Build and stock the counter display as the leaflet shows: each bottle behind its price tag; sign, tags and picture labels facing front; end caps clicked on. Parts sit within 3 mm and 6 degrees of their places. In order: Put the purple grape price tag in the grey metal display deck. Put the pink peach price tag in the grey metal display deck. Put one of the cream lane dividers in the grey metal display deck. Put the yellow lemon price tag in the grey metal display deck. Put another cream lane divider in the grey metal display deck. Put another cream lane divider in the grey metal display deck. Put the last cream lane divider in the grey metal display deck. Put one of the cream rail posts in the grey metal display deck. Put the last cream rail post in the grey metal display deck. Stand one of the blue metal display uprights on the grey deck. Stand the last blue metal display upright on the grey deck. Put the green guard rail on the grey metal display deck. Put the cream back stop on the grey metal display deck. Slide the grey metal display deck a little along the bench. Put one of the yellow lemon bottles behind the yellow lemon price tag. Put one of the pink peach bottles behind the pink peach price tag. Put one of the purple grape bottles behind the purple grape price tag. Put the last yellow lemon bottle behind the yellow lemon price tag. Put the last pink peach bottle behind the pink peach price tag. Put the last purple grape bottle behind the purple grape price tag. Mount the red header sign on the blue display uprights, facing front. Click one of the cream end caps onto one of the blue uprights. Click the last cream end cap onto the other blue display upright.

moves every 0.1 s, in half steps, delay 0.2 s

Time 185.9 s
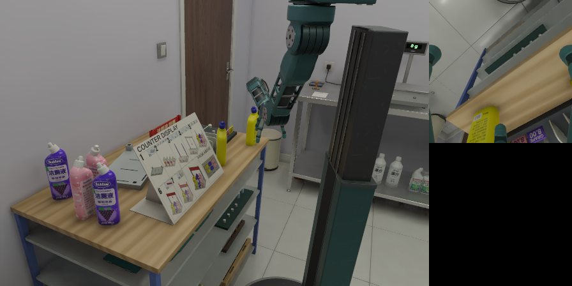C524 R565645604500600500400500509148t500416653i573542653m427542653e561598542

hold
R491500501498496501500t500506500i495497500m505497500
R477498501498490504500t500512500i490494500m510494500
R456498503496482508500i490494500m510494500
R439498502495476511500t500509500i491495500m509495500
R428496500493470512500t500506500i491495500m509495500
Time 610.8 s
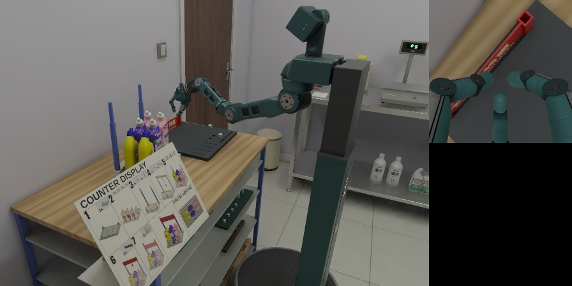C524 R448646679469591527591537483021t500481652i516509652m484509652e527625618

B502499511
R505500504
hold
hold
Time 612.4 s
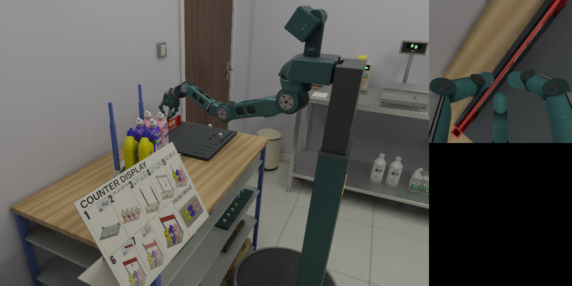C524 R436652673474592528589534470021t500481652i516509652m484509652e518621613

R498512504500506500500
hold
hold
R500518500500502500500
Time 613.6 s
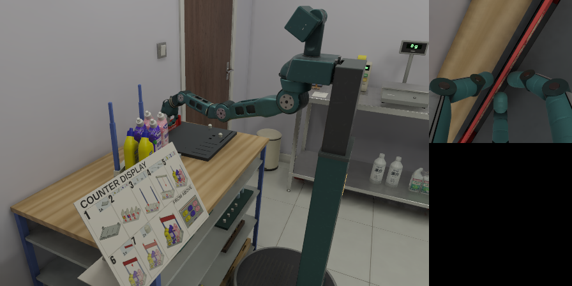C524 R435663674477593529586534462021t500481652i516509652m484509652e517620611

Rt500504500
Rt500504500i496498500m504498500
Rt500504500i496498500m504498500
Rt500504500i496498500m504498500
Rt500499500i496498500m504497500
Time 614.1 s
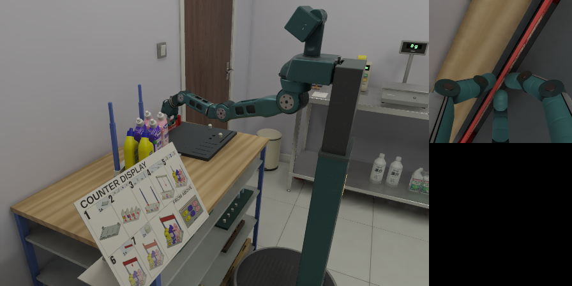C524 R435663674477593529586534462014t500485652i513508652m487508652e517620611

Ri496498500m505497499
Ri496498500m506497499
Ri496498500m506497499
Rt500502499m503498499
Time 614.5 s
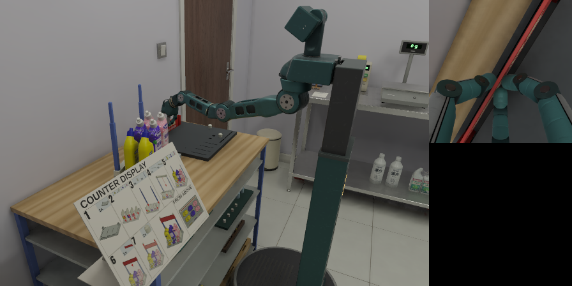C524 R435663674477593529586534462008t500485653i509505652m489506653e517620611

Rt500506498i496497497m505497497
R498500501t500509496i491495494m510494493
Rt500511495i489493492m513492491
hold
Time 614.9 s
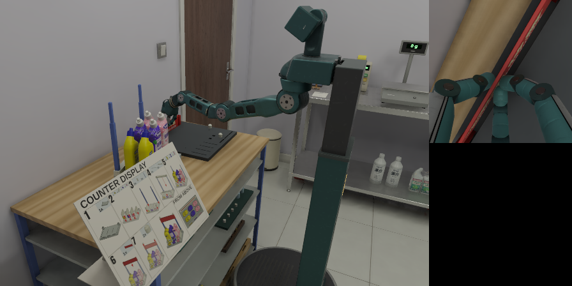C524 R435663674477593529586533462005t500484653i506504653m492505653e517620612

Rt500511495i489494493
hold
hold
hold
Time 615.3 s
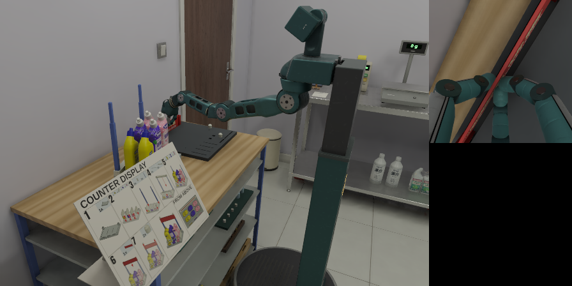C524 R436663674477593529586533462003t500485653i505503652m493504652e517620612

hold
hold
Rt500511495
hold
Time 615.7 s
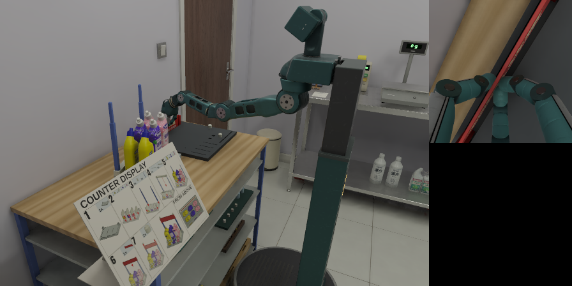C524 R435663674477593529586533462003t500485653i505503652m493504652e517620612

hold
R500494500
R500480500
R498466501
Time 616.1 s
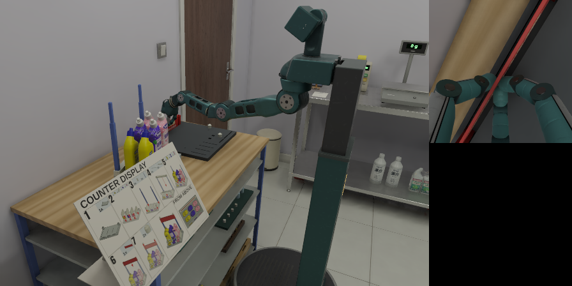C524 R435663674477593529586533462002t500486653i505503652m493504652e517620612

R498470501
hold
hold
hold
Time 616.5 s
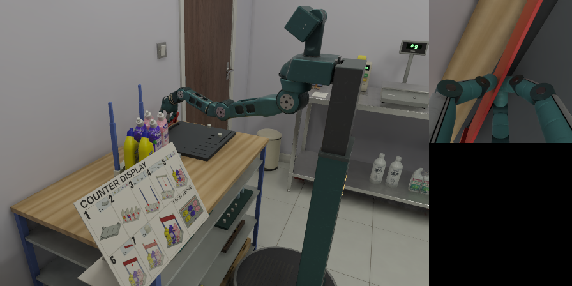C524 R435658675477593529586534462001t500487652i505503652m493504652e516619612

hold
hold
R504482491499500498500t500516491i480489485m521488485
R505462481498498497500t500526483i470483472m531482472
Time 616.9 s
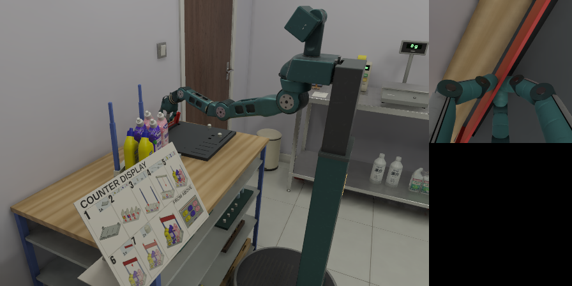C524 R435658675477593529586534462001t500487652i505503652m493504652e516619612

R506440471497496495500t500529480i467481467m534480467
R510428462498496492500i467481467
R513414455498496492500
R514410452496496493500
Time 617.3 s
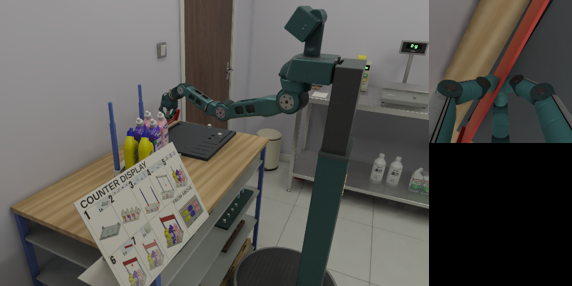C524 R436652671478594528587531463000t500488651i505503651m494503651e516619611

R514406450496496493500
R519408449498494492500
R518406448499494494500
R520408447500494496500
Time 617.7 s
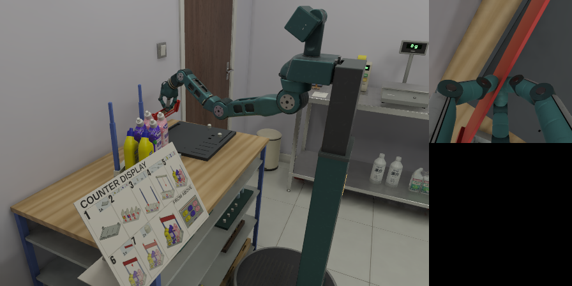C524 R439634662482595525590526465000t500489651i505503651m494503651e513616609

R519412449
R518418452499496498500
R516432460499496498500
R512446470499496498500
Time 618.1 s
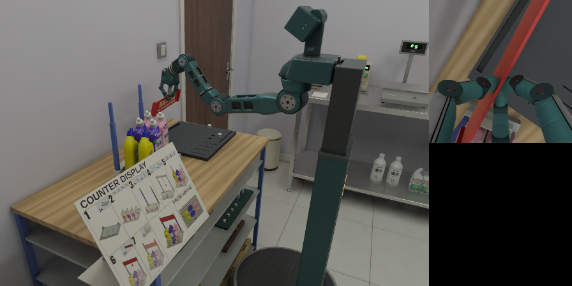C524 R442618652484596525592524468000t500489651i505503651m494503651e510610606

R509470483
hold
R500500500
hold
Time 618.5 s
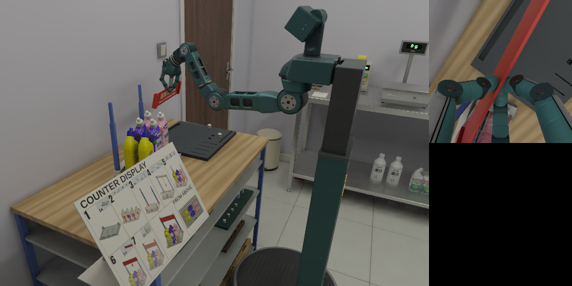C524 R445604644484596524593523470000t500489651i505503651m494503651e507604605

hold
R500492500e500492500
R500480500e500480500
R500466500e500468500
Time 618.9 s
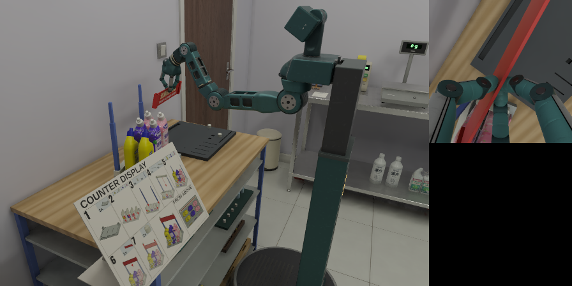C524 R445604644484596524593523470000t500489651i505503651m494503651e507604605

R502456499e500458500
R502448499e498448501
R500444500e498444501
R500450500e500450500
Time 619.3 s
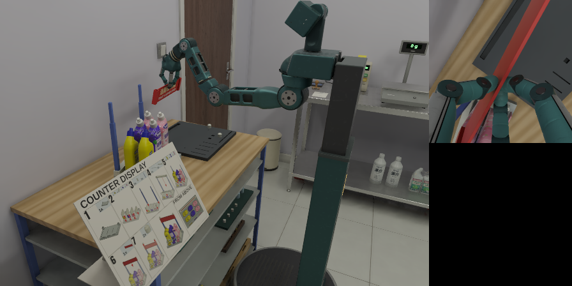C524 R445598644484596524593523470000t500489651i505503651m494503651e507598605

R500454500e500452500
R500452500e500452500
R500452500e500452500
R502450499e500452500
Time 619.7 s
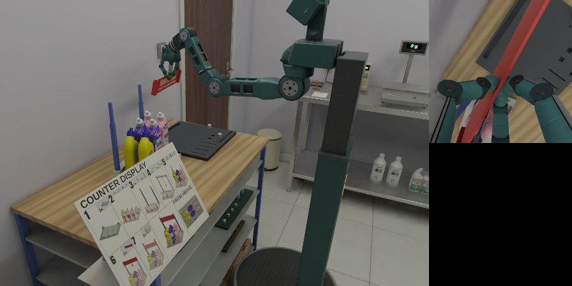C524 R445588644484596524593523470000t500489651i505503651m494503651e507587605

R502452499e500452500
R502452499e500452500
R500454500e500452500
R500452500e500452500
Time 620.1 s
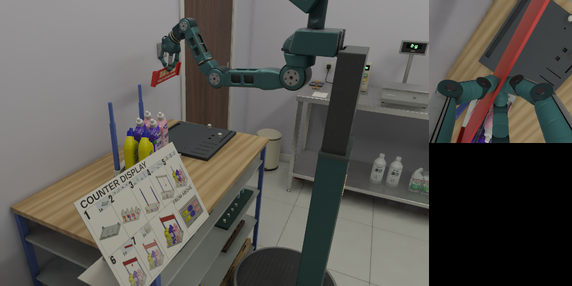C524 R445577644484596524593523470000t500489651i505503651m494503651e507577605

R500454500e500454500
R500462500e502462499
R500476500e502474499
R500488500
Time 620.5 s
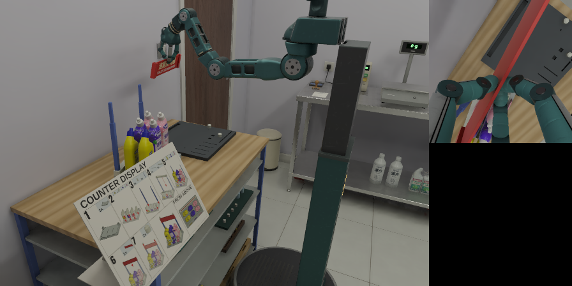C524 R445568644484596524593523470000t500489651i505503651m494503651e507568605

hold
hold
B500500499
B499500494
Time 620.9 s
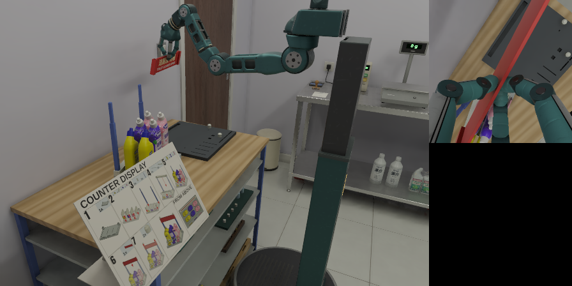C524 R445565644484596524593523470000t500489651i505503651m494503651e507564605

B498500485
B496500476
R504498502 B495500467
B493500460
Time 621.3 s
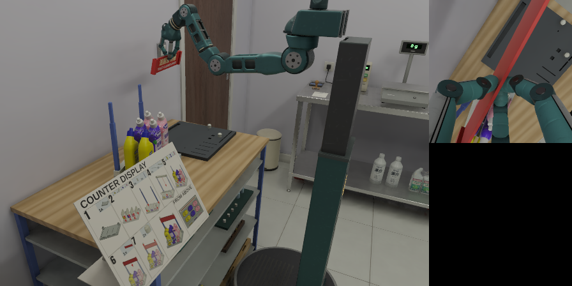C524 R447565647485596524592523469000t500489651i505503651m494503651e509564606

R504498502 B492500452
B491500446
B490501438
R503498500 B489501433
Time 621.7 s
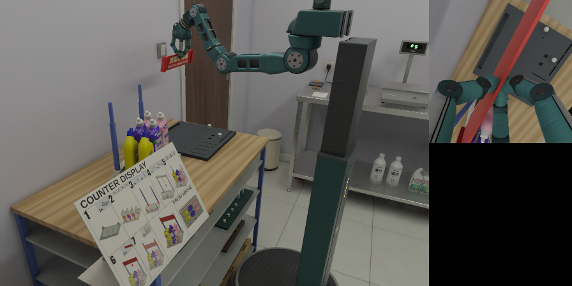C524 R458565659487596525589523460000t500489651i505503651m494503651e517564615

B488501428
B488501424
B487501419
R501498498 B486501416
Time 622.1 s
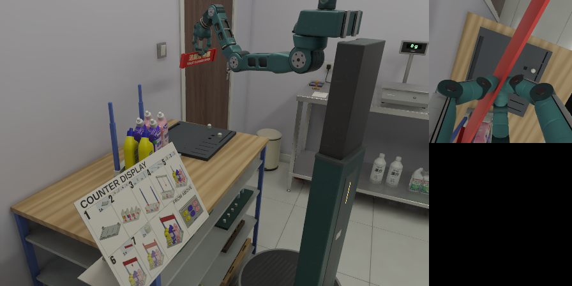C524 R486565683492596527579523443000t500489651i505503651m494503651e533564627

B485501413
B485501411
B485501410
B486501411
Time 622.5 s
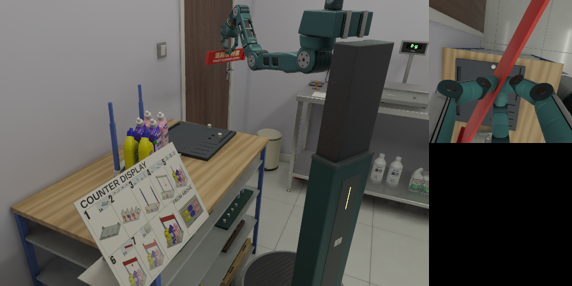C524 R524565703499596528564523426000t500489651i505503651m494503651e557564637

R500498500 B486501412
B486501414
B486501417
B487501420
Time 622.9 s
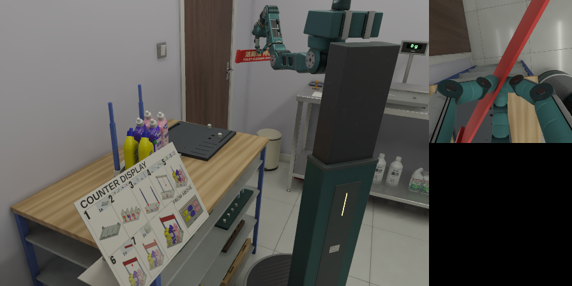C524 R569565714506596528543523413000t500489651i505503651m494503651e584564642

B488501424
B488501430
R496500500 B489501435
B490501442
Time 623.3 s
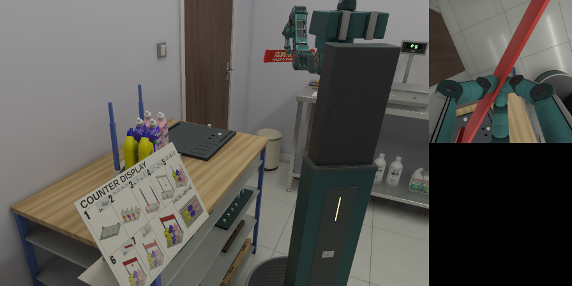C524 R611565714512596526522523405000t500489651i505503651m494503651e609564640

B492501448
R498498500 B493501456
B494501464
R496500501 B495501472
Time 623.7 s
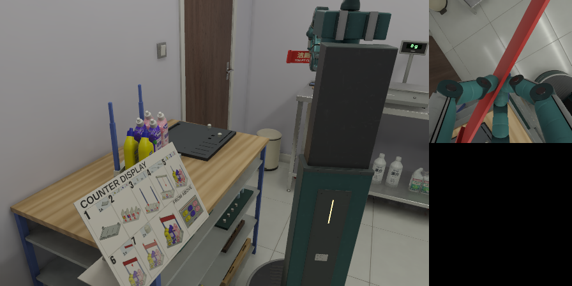C524 R642565707516596523505523403000t500489651i505503651m494503651e627564635

B497500480
B498500489
R496498501 B498500498
B494500510
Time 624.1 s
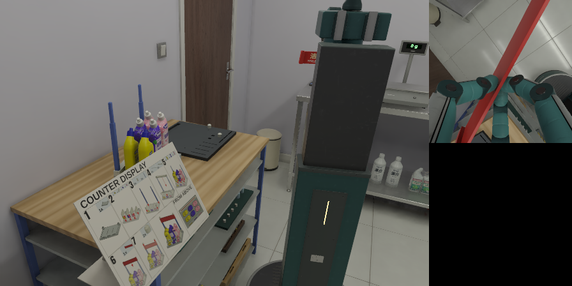C524 R656565702518596522497523403000t500489651i505503651m494503651e635564632

R498498501 B487500523
R497498497 B478500538
R494494493 B470499551
B464498563
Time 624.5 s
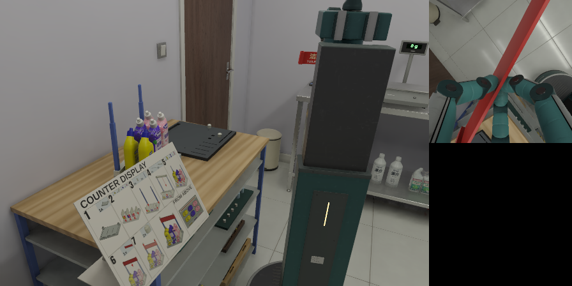C524 R653565701518596522498522403000t500489651i505503651m494503651e633564630

R495494493 B459498572
R498498496 B455497576
B453497580
B452496582
